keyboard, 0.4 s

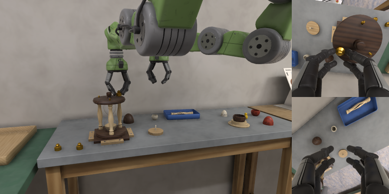R 64 107 947, -1 100 0, 95 0 -31, 32, tips 19 -24 146, 18 24 146, -18 24 146, -18 -23 146. L -128 144 852, 0 100 0, -94 0 -33, 21, tips 18 18 147, 18 -19 147, -18 -16 146, -18 16 146. Base. Camera 334, 0 20 98, 100 1 0

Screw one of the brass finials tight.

L> d5 w1 e15 x18 thumb 0 -13 -4 index 0 17 -6 middle 0 10 -5 ring 0 -10 -5
